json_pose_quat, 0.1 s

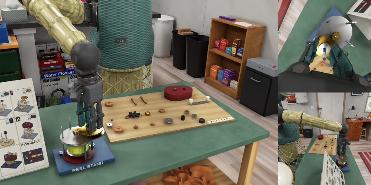R 930 -80 136, 0 0 -100, -67 -74 0, 43. Camera 1755 49 631, -91 3 -42, 3 100 2
{"arm": {"position": [0.930, -0.080, 0.136], "rotation": [0.001, -0.934, 0.358, 0.002], "gripper": 0.043}}

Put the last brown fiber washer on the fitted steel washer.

{"arm": {"position": [0.930, -0.080, 0.159]}}
